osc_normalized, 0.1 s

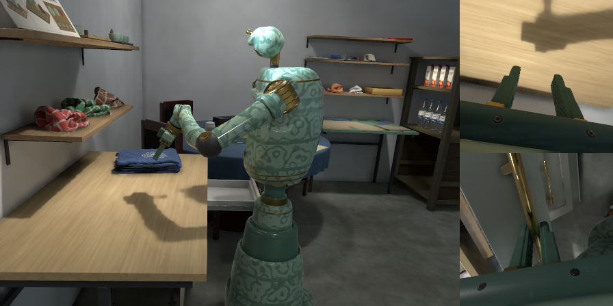R -9 -408 633, 83 -1 -56, -56 -1 -83, 12. L 527 72 989, 50 0 -86, -1 100 -1, 44. Base. Camera 289 1505 1397, -5 -96 -26, -100 3 5

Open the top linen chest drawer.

[-0.011, -0.002, 0.000, 0.000, 0.000, 0.000, 1.00, 0.000, 0.000, 0.000, 0.000, 0.000, 0.000, 0.20, 0.000, 0.000, 0.000]
